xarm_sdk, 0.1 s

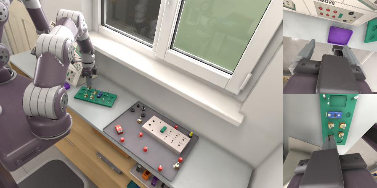R 443 77 818, 1 -1 -100, -81 -59 0, 5. L 354 300 860, 0 0 -100, 0 -100 0, 94. Base. Camera -137 -637 1507, 67 40 -63, 60 -79 13
right.set_servo_cartesian([443.0, 77.1, 817.9, -180.0, -0.6, -53.7])
right.set_gripper_position(43)
left.set_servo_cartesian([353.6, 300.3, 860.5, -179.8, 0.1, 0.0])
left.set_gripper_position(850)
base.move(0.0, 0.0, 0.0)

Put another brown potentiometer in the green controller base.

right.set_servo_cartesian([443.6, 76.8, 800.9, -179.4, -0.3, -54.4])
right.set_gripper_position(0)
left.set_servo_cartesian([353.6, 300.1, 860.5, -179.8, 0.1, 0.0])
base.move(0.2, 0.1, 0.0)
